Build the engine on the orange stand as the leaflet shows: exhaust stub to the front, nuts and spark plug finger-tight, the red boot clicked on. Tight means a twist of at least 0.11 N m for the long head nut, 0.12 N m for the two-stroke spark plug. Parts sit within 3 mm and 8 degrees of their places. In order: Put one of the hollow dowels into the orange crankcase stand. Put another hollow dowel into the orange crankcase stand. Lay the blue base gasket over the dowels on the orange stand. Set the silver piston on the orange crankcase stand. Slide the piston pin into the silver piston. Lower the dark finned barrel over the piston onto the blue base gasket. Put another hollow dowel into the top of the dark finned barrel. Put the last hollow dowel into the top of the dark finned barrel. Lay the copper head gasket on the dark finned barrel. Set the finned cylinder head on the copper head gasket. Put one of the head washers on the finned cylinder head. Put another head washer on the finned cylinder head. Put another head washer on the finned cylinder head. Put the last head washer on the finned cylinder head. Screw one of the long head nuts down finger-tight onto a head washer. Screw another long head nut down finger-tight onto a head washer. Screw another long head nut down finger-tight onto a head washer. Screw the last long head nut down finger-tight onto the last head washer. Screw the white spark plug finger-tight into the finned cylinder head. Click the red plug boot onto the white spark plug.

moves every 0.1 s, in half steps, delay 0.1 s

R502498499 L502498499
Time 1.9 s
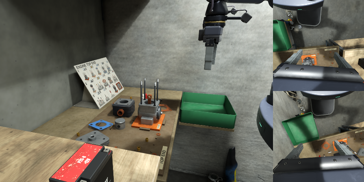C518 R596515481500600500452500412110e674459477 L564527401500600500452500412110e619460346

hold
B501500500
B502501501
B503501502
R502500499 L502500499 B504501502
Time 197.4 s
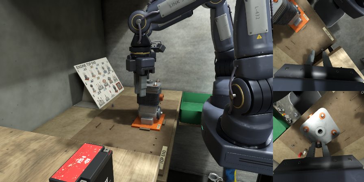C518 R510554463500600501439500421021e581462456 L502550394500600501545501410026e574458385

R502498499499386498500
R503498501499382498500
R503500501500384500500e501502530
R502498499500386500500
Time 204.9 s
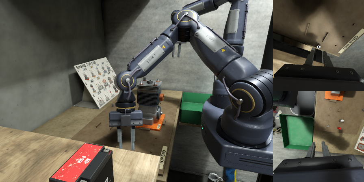C518 R562535525500600500401500511022e619456474 L490594377501596471600500504030e546492423

L501542497
L502540499
L502532499
L502522499
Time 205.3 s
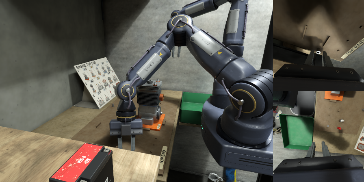C518 R562535525500600500401500511022e619456474 L490603377501596470600500504030e542497424

L501512497
L501504497
hold
L502500499500500500470
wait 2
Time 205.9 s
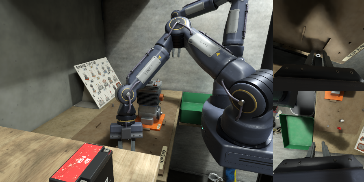C518 R562535525500600500401500511022e619456474 L490606377501596470600500504030e541498424

hold
hold
hold
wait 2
L501486497
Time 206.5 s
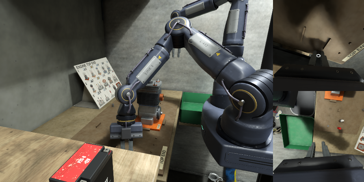C518 R562535525500600500401500511022e619456474 L490606377501596470600500504013e541499424

L502472499
L503448503500498500500
L506428509500494500500e538472504
L511414522500488500500e551472510
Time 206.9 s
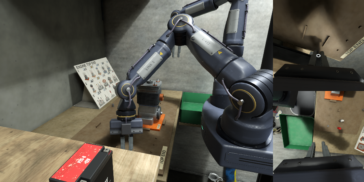C518 R562535525500600500401500511022e619456474 L490599377501596470600500505013e544495424

L518408534500482500500e558474511
L524410544499478498500
L529416551499476498500
L530420559500474500500
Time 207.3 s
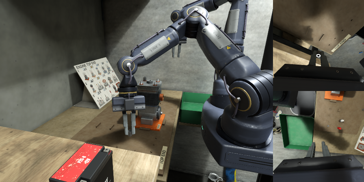C518 R562535525500600500401500511022e619456474 L494580384505596471599500517013e556489426

L534426564500474500500
L537430569499476498500
L536434574499476498500
L537440576502474499500e541504511
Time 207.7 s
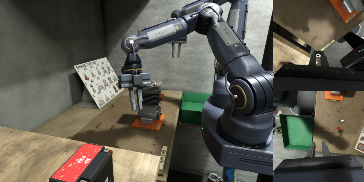C518 R562535525500600500401500511022e619456474 L501564399510595472594500535013e569486428

L540442579502474499500
L541446580500476500500
L541452580500476500500
L543456584502476499500
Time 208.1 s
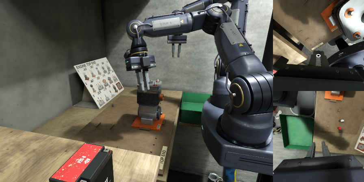C518 R562535525500600500401500511022e619456474 L509551416515596474586501552013e578487430

L543460584501476497500
L541472580501482497500e515516511
L535486570500488500500
L524504549
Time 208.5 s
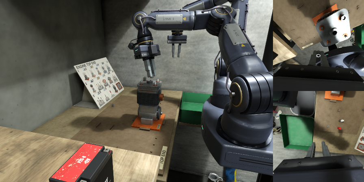C518 R562535525500600500401500511022e619456474 L517543434519595477576500565013e583489432

L515520526502498499500
L506524510502498499500
L503520501
L501512497
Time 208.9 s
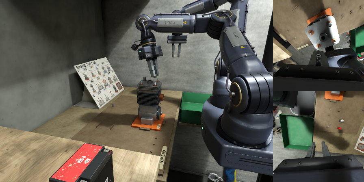C518 R562535525500600500401500511022e619456474 L521546442520595478574500567013e585492434

hold
hold
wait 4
L500500496
hold
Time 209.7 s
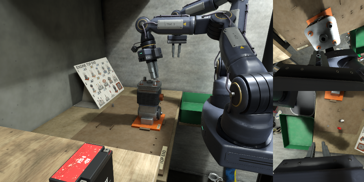C518 R562535525500600500401500511022e619456474 L521547442520595478574500567013e585492434

hold
hold
L501504497
L503510497
L503514497
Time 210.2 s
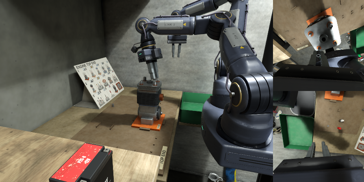C518 R562535525500600500401500511022e619456474 L521548442520595478574500567013e585492434

L501514497
L501510497
L501506497
hold
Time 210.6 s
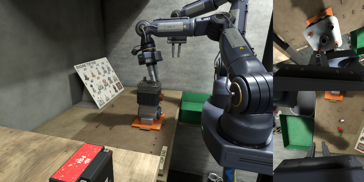C518 R562535525500600500401500511022e619456474 L521551442520595478574500567013e585493435

hold
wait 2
Le493476483
Le488456470
Le484454466
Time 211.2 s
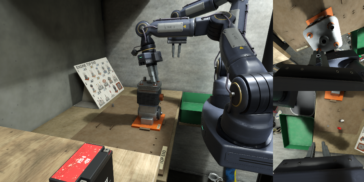C518 R562535525500600500401500511022e619456474 L521551442520595478574500567013e584491433

Le485462469
L501502497
L501504497
L501506497
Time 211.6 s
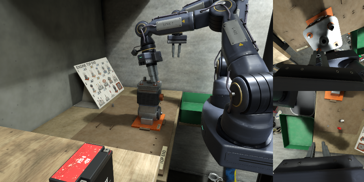C518 R562535525500600500401500511022e619456474 L521551442520595478574500567013e582484428

L501504497500510500500
L500502496500552500500
L499500496503592501500
L500500496500610500500
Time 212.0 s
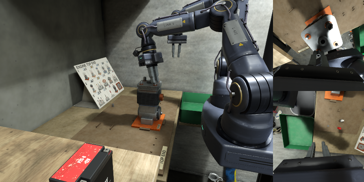C518 R562535525500600500401500511022e619456474 L521552442516595475584500555013e583483427

L501500497500612500500
L501500497502612499500
L501500497500612500500
L501500497500614500500
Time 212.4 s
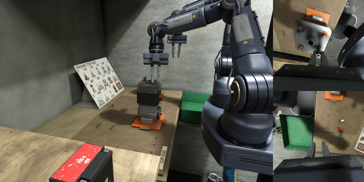C518 R562535525500600500401500511022e619456474 L521552442492596471597500475013e591476420

L501500497499612498500e511454431
L501500497499610498500
L503500497499610498500
L502500495499610498500
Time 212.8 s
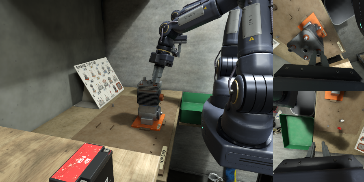C518 R562535525500600500401500511022e619456474 L521553442473595487544501410013e593466404

L502500495499610498500
L502500495499610498500
L502500495497612499500
L502502495497614499500
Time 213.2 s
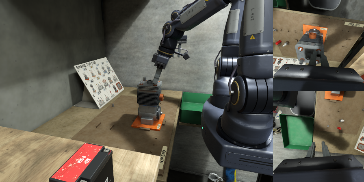C518 R562535525500600500401500511022e619456474 L521553442472595512464501407013e582458384

L502502495497612499500e429500442
L502500495498610501500
L501500493498612501500
L501500493498612501500
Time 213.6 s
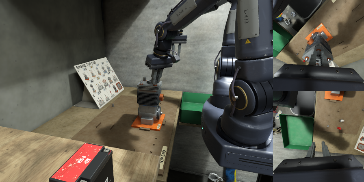C518 R562535525500600500401500511022e619457474 L521553442490595529406500466013e567457371

L501500493498614501500e443516508
L501500493498614501500
L500500494498610501500
L500500494498610501500
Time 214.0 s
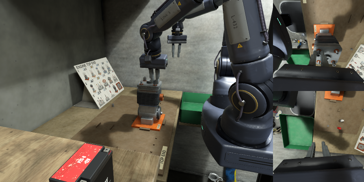C518 R562535525500600500401500511022e619456474 L521553442514595526413500549013e554461371

L500500494500612500500
L500500494500610500500e460526540
L498500494500600500510
L498500494500562500508
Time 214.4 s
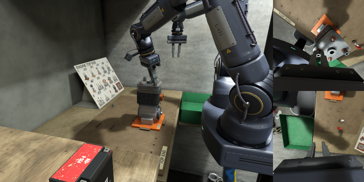C518 R562535525500600500401500511022e619456474 L521553442529595507477500597013e544466377

hold
hold
hold
hold
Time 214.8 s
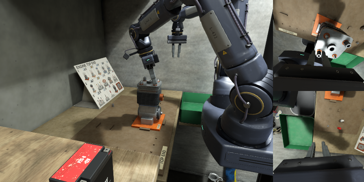C518 R562535525500600500401500511022e619456474 L521553442530595499505500600021e541468380

hold
hold
L502500499500454504500
L502500499499408507500
L503498497499390507500
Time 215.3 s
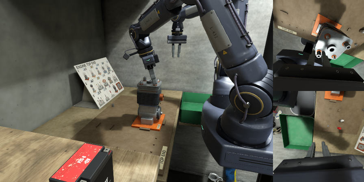C518 R562535525500600500401500511022e619456474 L521553442528596502491500600021e543467379

L503498497497386508500
L501498497494390507500e554476489
L502498499493388505500
L502500499493388503500
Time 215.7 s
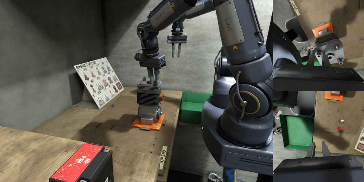C518 R562535525500600500401500511022e619456474 L521553442514597518420500560021e553461373

L501500497492390501500
L501500497491390499500
L502498499493388499500e549496536
L502498499492386497500
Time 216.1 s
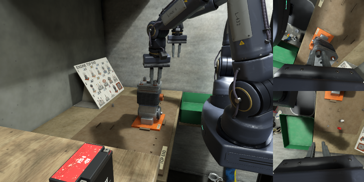C518 R562535525500600500401500511022e619456474 L521553442497599517402500482021e563458376

L501498497494388496500
L501500497495390493500
L501500497495388493500e536510557
L501500497497390493500
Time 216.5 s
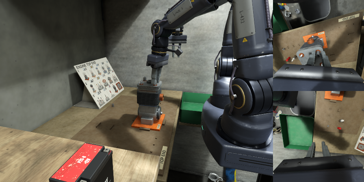C518 R562535525500600500401500511022e619456474 L521553442491599506449501414021e572459386

L502498499499390492500
L501498497501390493500
L503500497503388492500e525518542
L503500497506390493500
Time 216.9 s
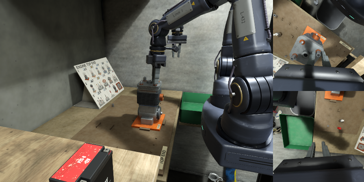C518 R562535525500600500401500511022e619456474 L521553442495600498529500404021e578462397

L501498497504396494479
L501498497503436497500
L501500497502476499500
hold
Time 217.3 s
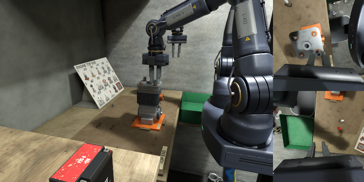C518 R562535525500600500401500511022e619457474 L521553442500600500583500445021e582465403

hold
hold
L501498497500508500500
L501498497500550500500
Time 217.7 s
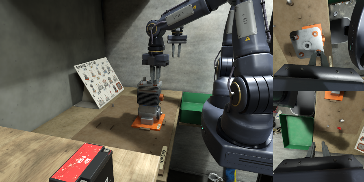C518 R562535525500600500401500511022e619457474 L521553442500600500584500446013e582465403

L501498497500594500500
L503498497500612500500
L503498497500616500500e468488468
L503498497500620500500
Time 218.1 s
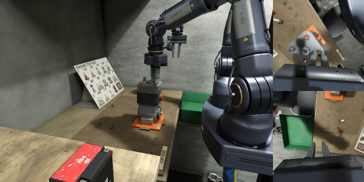C518 R562535525500600500401500511022e619457474 L521553442500600500542500409013e577462397

L503498497500618500500
L502498495500618500500
L502498495500620500500e470496473
L502498495500618500500
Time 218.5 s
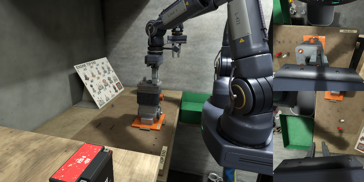C518 R562535525500600500401500511022e619456474 L521553442500600500455500411013e569461390

L502498495500620500500
L502498495500618500500
L502498495500616500500
L501498493500620500500e475502482
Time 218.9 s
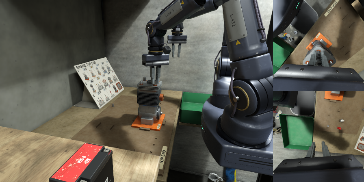C518 R562535525500600500401500511022e619456474 L521553442500600500402500478013e563460385

L500498494500618500500
L500498494500620500500
L500498494500618500500
L500498494500620500500
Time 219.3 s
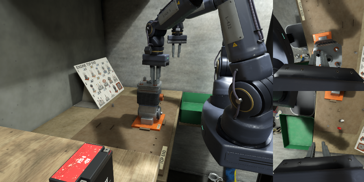C518 R562535525500600500401500511022e619456474 L521553442500600500422500563013e557461381

L500498494500616500500
L500498494501620502500e480506487
L500498496501616502500
L499498496500618500500
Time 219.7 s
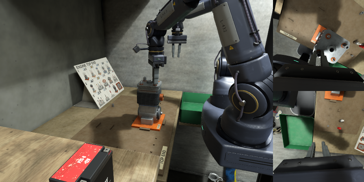C518 R562535525500600500401500511022e619456474 L521553442500600500512500599013e551463376

L499498496500610500510
L499498496501570502508
hold
L499498496500502500500
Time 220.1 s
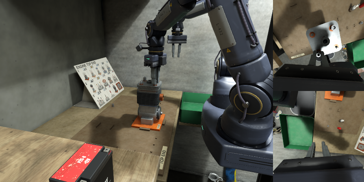C518 R562535525500600500401500511022e619456474 L521553442500600500569500573013e547464374

hold
hold
L504500499
hold
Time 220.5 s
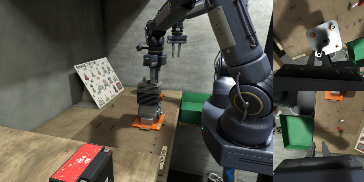C518 R562535525500600500401500511022e619456474 L521553442500600500569500573021e547464374

hold
hold
L501498497500452500500
L501498497500404500500
L502498499500386500500e528490517
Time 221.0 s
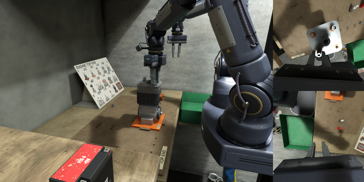C518 R562535525500600500401500511022e619456474 L521553442500600500558500582021e548464375

L502500499500384500500
L502500499500384500500
L501500497500382500500
L501498497500384500500
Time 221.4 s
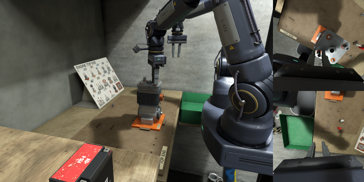C518 R562535525500600500401500511022e619456474 L521553442500600500475500597021e553462378

L501498497500384500500
L501498497500382500500e531494522
L503498497500386500500
L504498499500384500500
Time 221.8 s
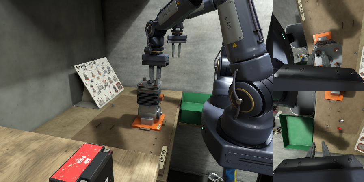C518 R562535525500600500401500511022e619456474 L521553442500600500410500543021e558461382

L501500497500384500500
L499500498500384500500
L501500497500386500500e530502527
L501498497500386500500
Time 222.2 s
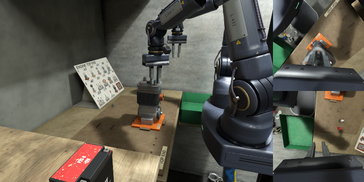C518 R562535525500600500401500511022e619456474 L521553442500600500409500458021e564460386

L501498497500386500500
L501498497500384500500
L501500497500382500500e535506533
L502500499500382500500
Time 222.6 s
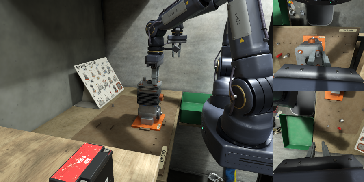C518 R562535525500600500401500511022e619456474 L521553442500600500473500404021e571461392

L504500499500384500500
L501498497500386500500
L501498497500384500500e537516539
L501498497500386500500
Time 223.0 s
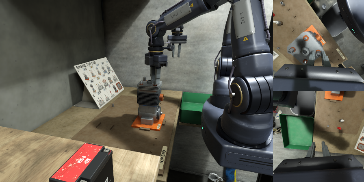C518 R562535525500600500401500511022e619456474 L521553442500600500557500418021e578463399

L501500497500394500479
L501500497501432502500
L501498497501476502500
hold
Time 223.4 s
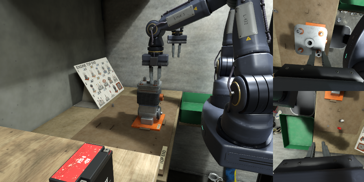C518 R562535525500600500401500511022e619456474 L521553442500600500597500475021e585466406

hold
L500500496500500500500
L500500496500508500500
L500500496500546500500
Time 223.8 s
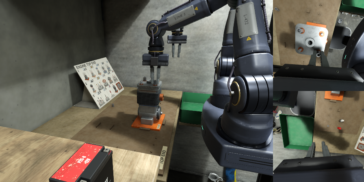C518 R562535525500600500401500511022e619456474 L521553442500600500597500477013e585466406

L500500496500590500500
L500500496500608500500e469484467
L500500496500612500500
L500500496500610500500
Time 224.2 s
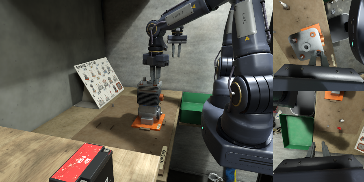C518 R562535525500600500401500511022e619456474 L521553442500600500570500429013e580463401

L500500496500612500500
L502500495500612500500
L502500495500610500500e471494475
L502500495500612500500
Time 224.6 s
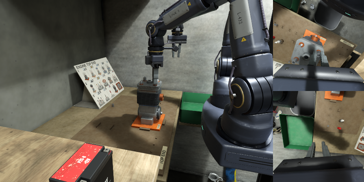C518 R562535525500600500401500511022e619456474 L521553442500600500494500400013e573461393

L502500495500612500500
L502500495500614500500
L502500495500612500500
L502500495500614500500
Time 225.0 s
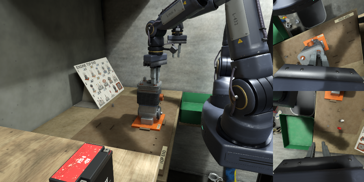C518 R562535525500600500401500511022e619456474 L521553442500600500422500438013e566460387

L500500496500614500500e476502484
L500500496500610500500
L500500496500610500500
L500500496500612500500
